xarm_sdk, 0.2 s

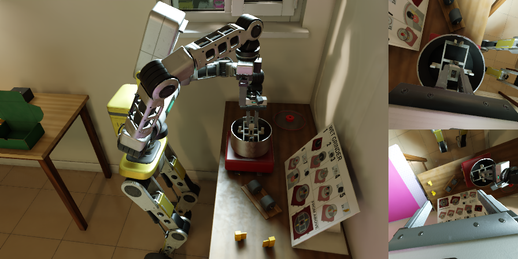R 398 -61 505, 0 0 -100, 0 100 0, 110. L 427 139 210, 3 -31 -95, -100 -9 0, 22. Base. Camera 448 -844 1012, -21 73 -65, 97 23 -6
right.set_servo_cartesian([398.4, -61.3, 505.1, 180.0, 0.0, -180.0])
right.set_gripper_position(850)
left.set_servo_cartesian([427.3, 139.1, 209.6, -180.0, -18.0, -84.7])
left.set_gripper_position(168)
base.move(0.0, 0.0, 0.0)

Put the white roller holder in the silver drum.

left.set_servo_cartesian([427.3, 139.2, 205.3, -180.0, -18.0, -84.7])
left.set_gripper_position(3)
